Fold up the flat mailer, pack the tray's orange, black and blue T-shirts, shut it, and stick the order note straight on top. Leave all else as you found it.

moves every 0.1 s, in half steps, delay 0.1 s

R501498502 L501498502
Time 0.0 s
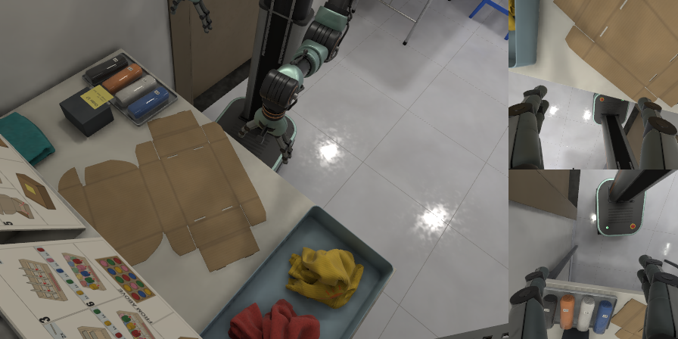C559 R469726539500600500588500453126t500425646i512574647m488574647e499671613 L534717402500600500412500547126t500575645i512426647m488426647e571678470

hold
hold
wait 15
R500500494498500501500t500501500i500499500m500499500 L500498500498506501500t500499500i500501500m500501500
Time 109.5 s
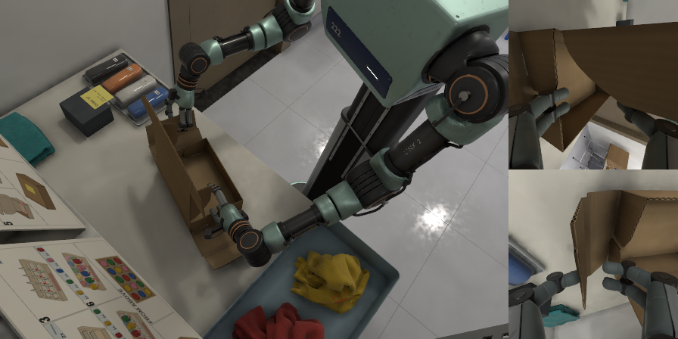C559 R466744433475591466555485418029t500474630i512521631m488521630e549679489 L501743370455547576476412541067t500543642i512458643m488459643e592681356

hold
Li500486500
hold
Rt500501500
hold
R499496498499504496500
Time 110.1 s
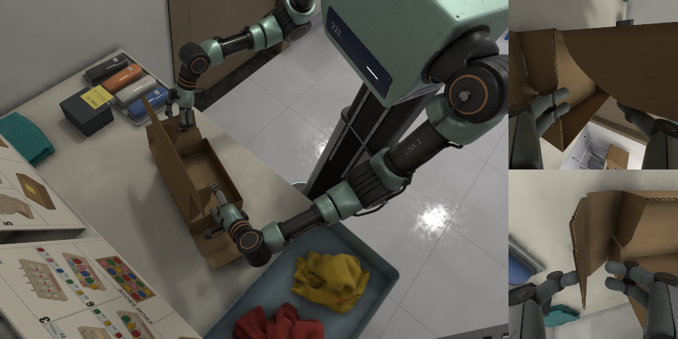C559 R466744433475591466555485418030t500475630i512523631m488523630e549679489 L501743370455547576476412541067t500543642i512458643m488459643e592681356

R500482500494526479500
R501468504491552461500
R498462505489566450500 Lm500492500
R494466507489568449500t500496500i500504500m500504501
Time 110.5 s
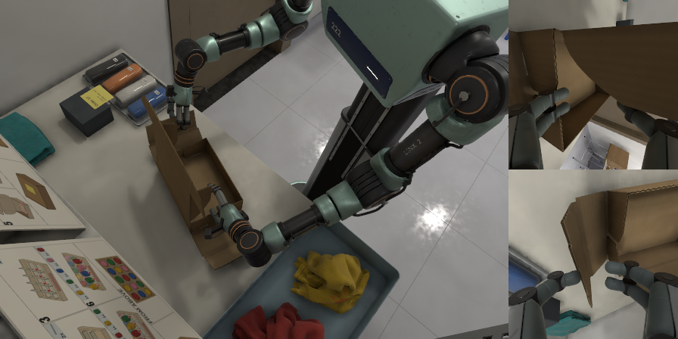C559 R466740433482593467536475410030t500476630i512523631m488523630e546678490 L501743370455547576476412541067t500543642i512458643m488459643e592681356

R488472507487570449500t500492500i500508500m500508500
R480478510487570449500 Lm500492499
R471484513489570449500m500505500
R465490514489570449500
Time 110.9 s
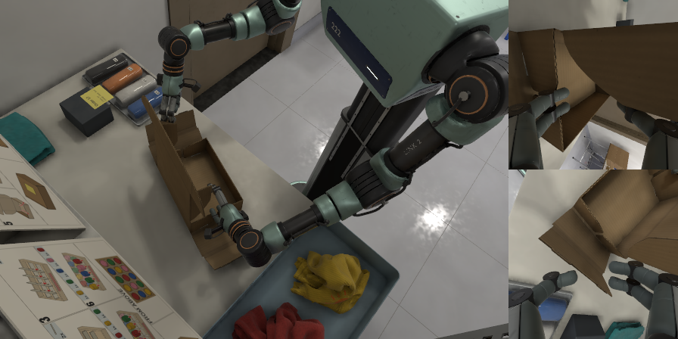C559 R463734435501593463471464411044t500469630i512530631m488529630e532674492 L501743370455547576476412541067t500543642i512458643m488459643e592681356

R463494514487570449500
R461496515487570449500
R462496517487568449500 Lm500492501
R463496514488568451500
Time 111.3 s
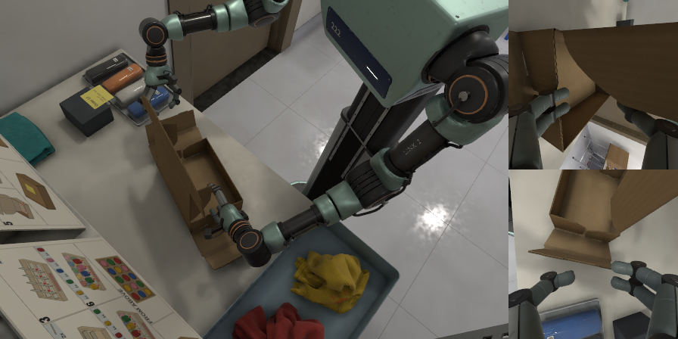C559 R455733438513586451422479442046t500468630i512531631m488530631e521670492 L501743370455547576476412541067t500543642i512459643m488459643e592681356

R462496517489570449500
R466496513491564454500 Lm500491501
R479496508493540471500
hold
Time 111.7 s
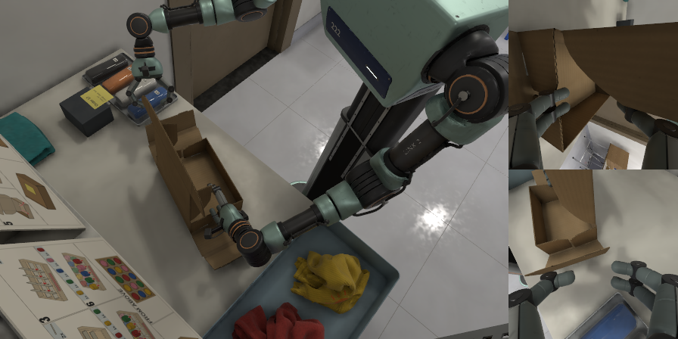C559 R449732441515578439402505482046t500468630i512531631m488531631e515667491 L501743370455547576476412541067t500543642i512459643m488459643e592681356

hold
hold
hold
hold
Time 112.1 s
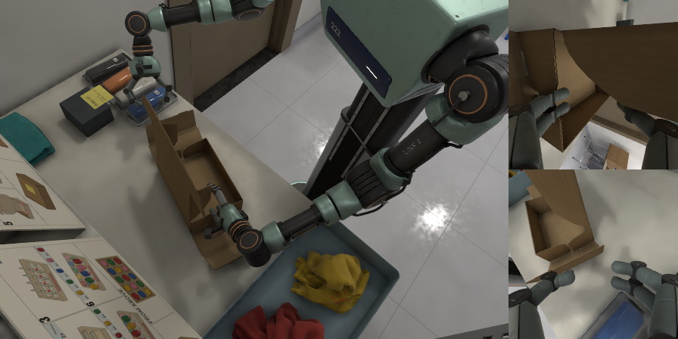C559 R448732441515576437401509487046t500468630i512531631m488531631e514667491 L501743370455547576476412541067t500543642i512459643m488459644e592681356

R504496499
hold
Lm500491500
R503498497
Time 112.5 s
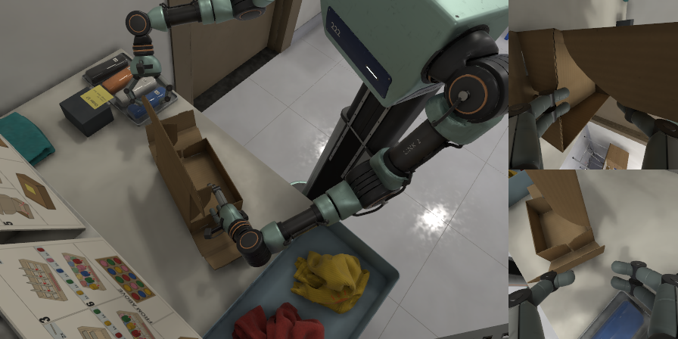C559 R448732441515576437401509487046t500468630i512531631m488531631e515667492 L501743370455547576476412541067t500543642i512459643m488459644e592681356

hold
hold
R502516495
R503538492
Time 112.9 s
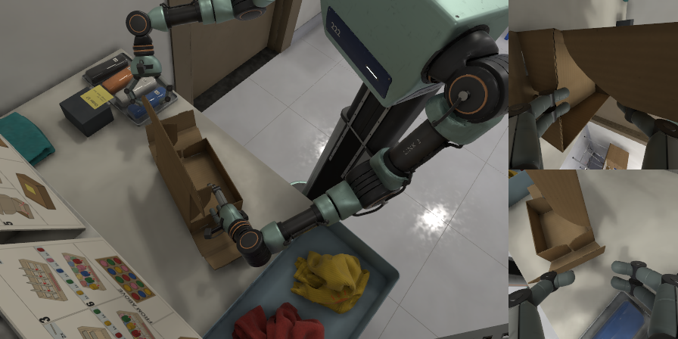C559 R448733441515576437401509487046t500468630i512531631m488531631e515667491 L501743370455547576476412541067t500543642i512459643m488459644e592681356

R504550488500502500500
R502554489
R505554490
R504554488503500501500
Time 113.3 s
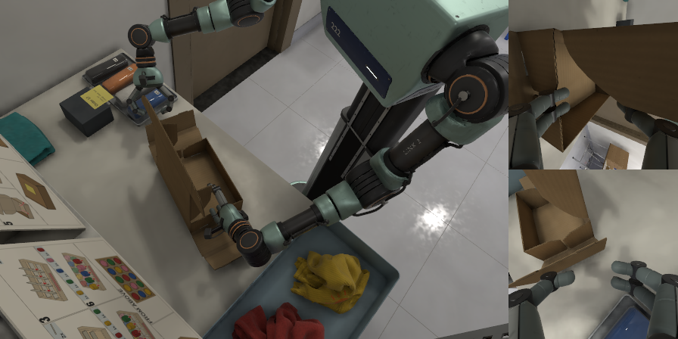C559 R449744439515576437401509488046t500468630i512531631m488531631e513668485 L501743370455547576476412541067t500543642i512459643m488459644e592681356

R511542479
R519524465
R526510462499512492500 Li500485500
R525498465497528480500
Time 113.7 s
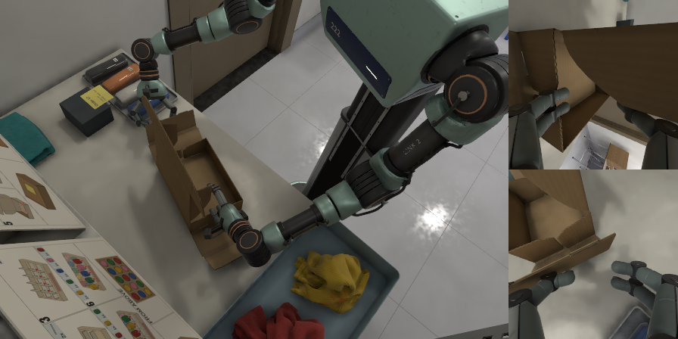C559 R452751433514576437401511491046t500468630i512531631m488531631e514670480 L501743370455547576476412541067t500543642i512459643m488459644e592681356

R525490469495538472500
R523490470497540469500
R525490469494540468500
R525488469495540470500
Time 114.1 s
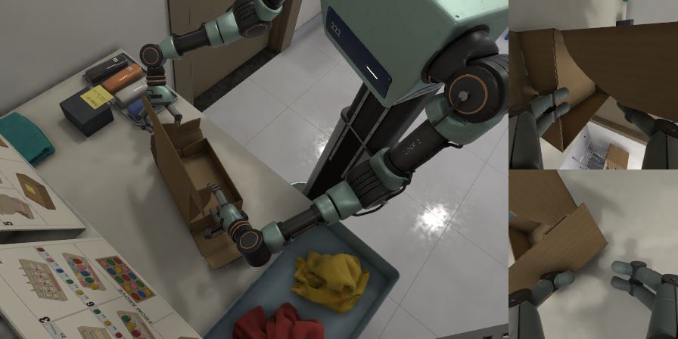C559 R456749428512572432405529514046t500468630i512531631m488531631e519673482 L501743370455547576476412541067t500543642i512459644m488459644e592681356

R526494468496538474500 Lm500491499
R528500468499536481500t500500499
R530506467501536485500
R531508464503534486500
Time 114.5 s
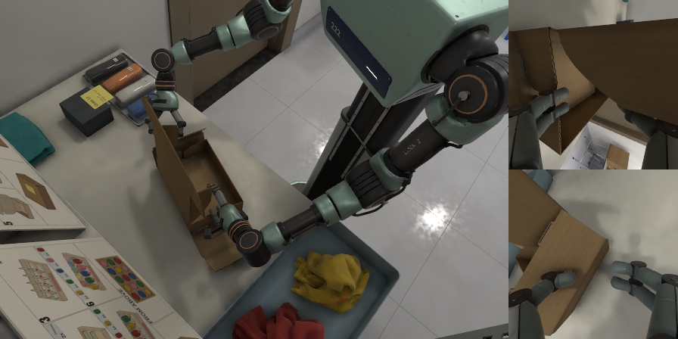C559 R461748422505569428419545537044t500469629i512531631m488531631e527676484 L501743369455547576476412541068t500543642i512458644m488458643e592681356

R528510466506528493500
R521512472508518505500t500499501 Li500489499
R517516478511512513500t500499501 Li500493499m500495501
R514516482514510514500t500503501i500498500m500498500 Li500508500m500503501
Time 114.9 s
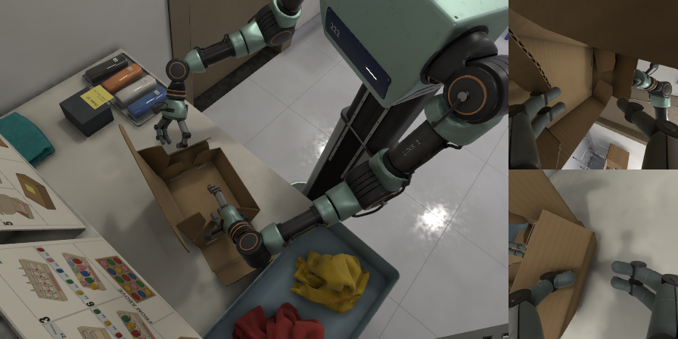C559 R466751415493573432428544554046t500468629i512531631m488531631e539679483 L501744369455547576476412541077t500543642i512445643m488451643e592681355

R516514487510510515500t500507501i500495500m500495500 Li500512500m500507501
R521516494506510517500t500506501i500495500 Li500511500m500507500
R525520499505512519500t500504501i500495500m500495500
R525520497505512519500t500500501i500497499m500498499 Li500503500
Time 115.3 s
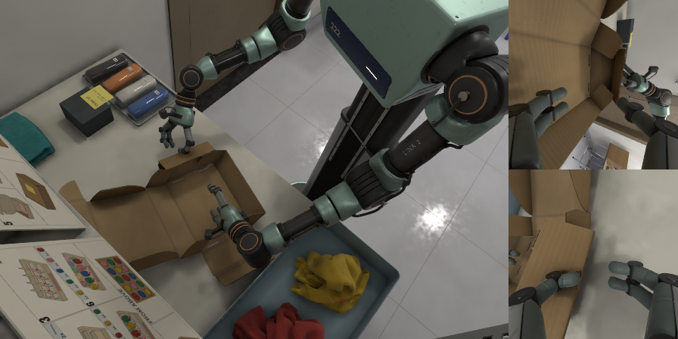C559 R469753414480574436428533561034t500475628i512526631m488526631e549681482 L501744370455547576477412540068t500542642i512457643m488457643e592681355

R518514497505508513500t500506498i500492497m500492497
R510508498t500514494i500487494m500487494
R504504499501500504500t500514494i500487495m500487495
Rt500493504i500505503m500505503
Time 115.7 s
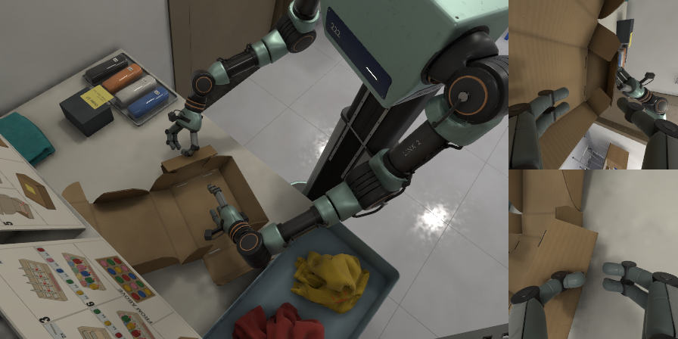C559 R471754414473574438429528564011t500487623i512515626m488515626e553681481 L501744369455547576477412540068t500543642i512458643m488458643e592681355

Rt500485507
R503502501t500482508i500510504
Rt500488504i500504501
Rt500492503
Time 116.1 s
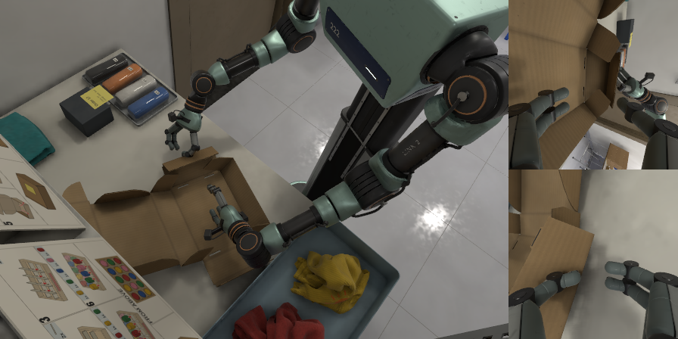C559 R471755414473574438428528564034t500472630i512524631m488524631e553681481 L501744369455547576476412540068t500543642i512458643m488458643e592681355

hold
Rt500498501
Rt500500501
R501498502505488507500t500502500 L501488497493508505500t500506503i500494503m500494503
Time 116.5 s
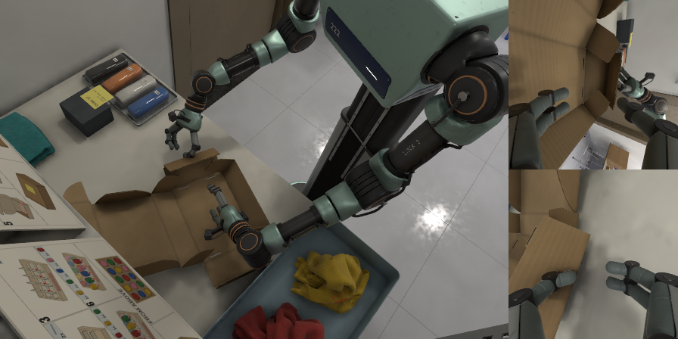C559 R471754414473574438428528564038t500469631i512524631m488524631e553681481 L501744370455547576477412540068t500543642i512458643m488458643e592681355

R495486510512460521500t500503500 L504464494477526518500
R490476519519434533500t500503499 L506446489461544532500
R486468525521422539500t500503499 L512446480453554540500t500502501
R485466523521420539500t500502498i500499500m500499500 L518462469451556540500
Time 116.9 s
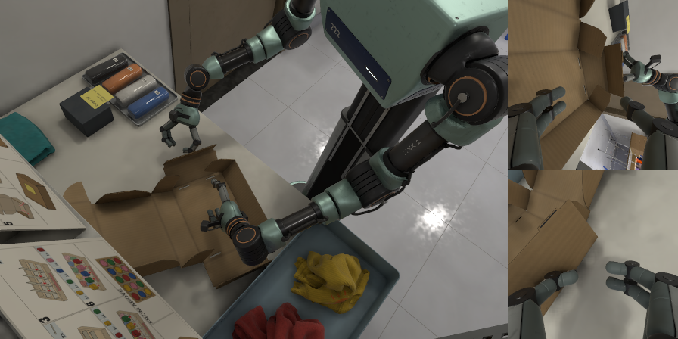C559 R469751417483576438406506533034t500473631i512524631m488524631e548680485 L502736367465557574506423563080t500549645i512452646m488452646e592681357

R486464518522420541500t500507496i500495498m500495498 L526480456452556538500
R486464514521422539500t500513494i500490496m500490496 L533498447454552537500
R485464512523422538500t500516492i500487494m500486494 L534504444456550536500
R487464511523424538500t500498502i500502501m500502501 L536506448456550536500
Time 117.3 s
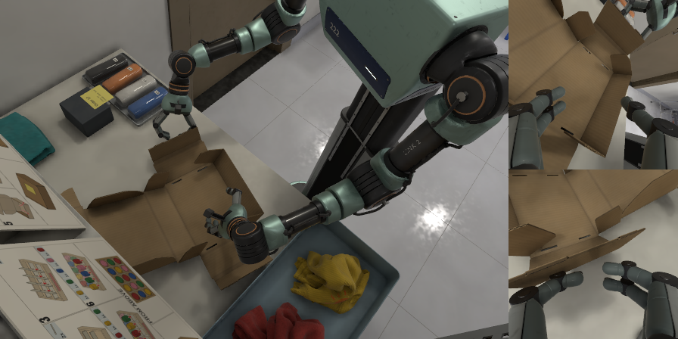C559 R466744420494581442404480482019t500482626i512517628m488518628e542679486 L507734358473572564546451574080t500549646i512452646m488452646e593681356

R487462510521422539500i500507503 L534504448456552536500
R487464505521420539500i500508504 L535504446454552537500
R488466496521422537500m500504502 L534506448456550536500
R489468487523424536500 L530504454462542530500
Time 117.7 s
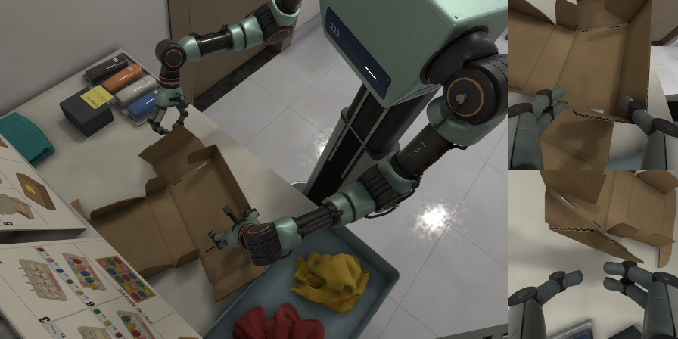C559 R463737422499590455444463426027t500477629i512521630m488521630e535678483 L515736345473585546582495557080t500549646i512452646m488452646e601682355

R490470480523422538500 L518502474479524517500
R492472473522422541500
R492474469521422539500
R492474469521422539500
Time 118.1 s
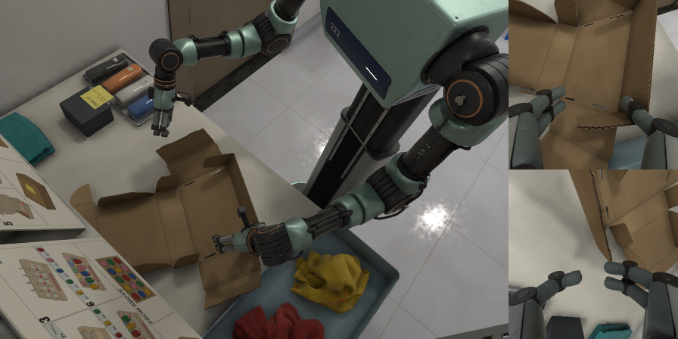C559 R461731417494595469503469405028t500477629i512522630m488522631e535680472 L517736342472587541588506548080t500549646i512452646m488452646e604682354

R492474469521422539500
R494478474519432533500
R499486485511464517500 L503498501
R500494496505488507500
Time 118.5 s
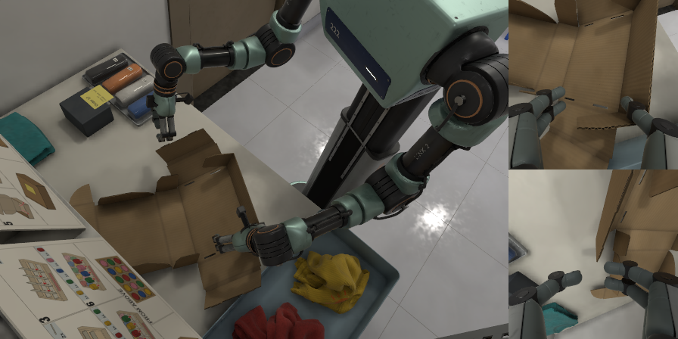C559 R459727412486596476550486414028t500477629i512522630m488522631e537681463 L517736342472587541588506548080t500549646i512452646m488452646e604682355

hold
hold
hold
hold
